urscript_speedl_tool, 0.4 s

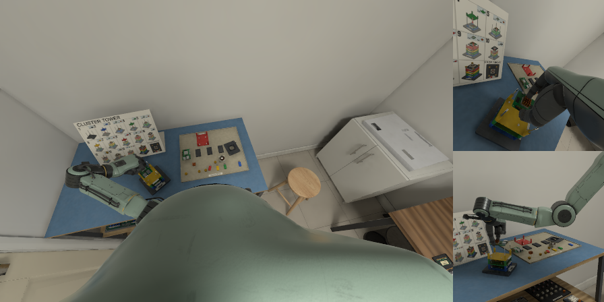R -468 743 351, 10 99 12, 66 -15 73, 18, tips 20 31 148, 20 81 150, 9 54 76, -13 51 68. Base. Camera 912, 0 85 53, 100 0 0

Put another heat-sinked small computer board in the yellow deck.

speedl(in_tool([-0.002, -0.018, 0.123, 0.03, 0.00, 0.00]), a=5)
rq_move(249)
set_thumb([0.000, 0.000, 0.000])
set_index([0.000, 0.000, 0.000])
set_middle([0.000, 0.000, 0.000])
set_ring([0.000, 0.000, 0.000])
set_base([0.000, 0.000, 0.000])
